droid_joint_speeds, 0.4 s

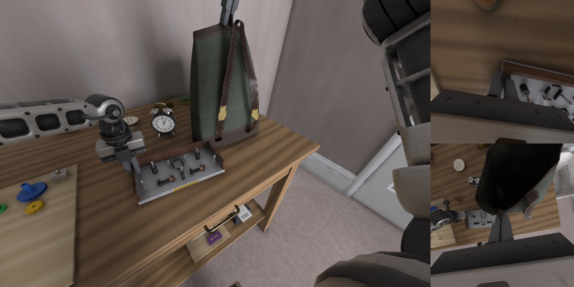R joints 126 34 -82 63 96 -108 22, 524 -244 1187, 37 6 -93, 16 -99 0, 2. L joints 99 15 -110 71 -76 77 -124, 524 66 811, -1 0 -100, 5 -100 0, 8. Torso joints 290. Base. Head -24 38. Camera 120 -36 1176, 72 -32 -62, -41 -91 0

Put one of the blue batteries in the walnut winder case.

[-0.10, 0.09, 0.00, 0.15, -0.02, 0.08, 0.04, 1.00, -0.04, -0.08, 0.03, -0.24, 0.01, 0.05, -0.30, 1.00, -0.001, 0.000, 0.000, 0.000, 0.00, 0.00]
